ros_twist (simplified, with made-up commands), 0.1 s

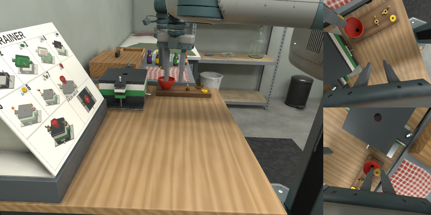R 579 -280 124, -1 0 -100, 37 -93 -1, 26. L 537 -90 125, 0 0 -100, -95 31 0, 45. Base. Camera 583 792 406, 0 -91 -42, -100 -1 3

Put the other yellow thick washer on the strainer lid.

right_twist: {linear: {x: 0.195, y: -0.081, z: 0.062}, angular: {x: 0.00, y: 0.01, z: 0.22}}
right_gripper: {position: 0.016}
left_twist: {linear: {x: -0.171, y: -0.149, z: -0.057}, angular: {x: 0.01, y: -0.01, z: 0.07}}
left_gripper: {position: 0.045}
cmd_vel: {linear: {x: 0.000, y: 0.000}, angular: {z: 0.00}}
